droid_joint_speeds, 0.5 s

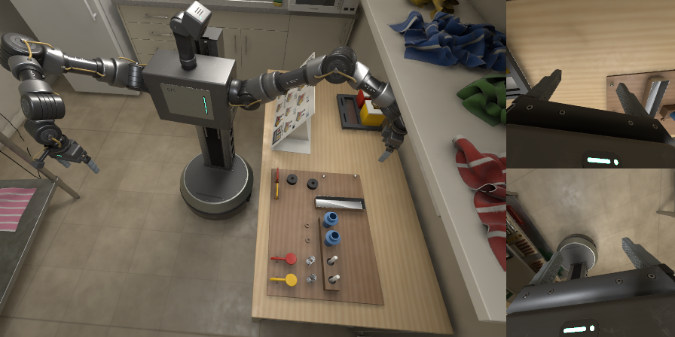R joints 137 33 -129 103 -72 35 152, 511 -300 154, 0 0 -100, 0 -100 0, 110. L joints -6 129 -66 65 -28 63 -23, 163 852 140, 0 -1 -100, 98 -21 0, 102. Torso joints 611. Base. Camera 891 425 949, -54 -9 -84, -20 98 2

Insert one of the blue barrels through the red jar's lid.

[0.00, 0.00, 0.00, 0.00, 0.00, 0.00, 0.00, 0.00, -0.06, 0.10, 0.09, 0.01, -0.04, 0.08, 0.07, 0.44, 0.000, 0.000, 0.000, 0.002]
